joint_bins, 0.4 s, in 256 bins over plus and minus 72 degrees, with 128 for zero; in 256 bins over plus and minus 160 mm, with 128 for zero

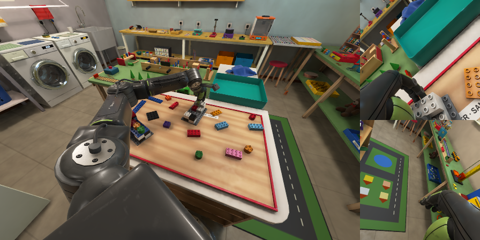R joints -9 82 53 111 87 -98 15, 353 -469 254, 0 0 -100, 100 0 0, 96, tips 15 -12 123, 21 106 124, 4 106 125, -13 107 122, -28 104 102. L joints 72 61 -69 92 54 -69 49, 574 375 55, 1 1 -100, -96 -28 -1, 25, tips 15 -26 124, 24 -65 126, 7 -66 124, -10 -43 56, -22 -42 51. Torso joints 315. Base. Head 44 45. Camera 74 53 487, 51 50 -71, 70 -71 0

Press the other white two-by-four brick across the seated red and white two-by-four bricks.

128 128 128 128 128 128 128 255 128 128 128 128 128 128 128 128 128 128 128 128 128 128 128 130 128 129 128 130 127 126 27 127 134 132 129 124 130 128 125 129 128 128 128 128 128 128 128 128 128 128 128 128
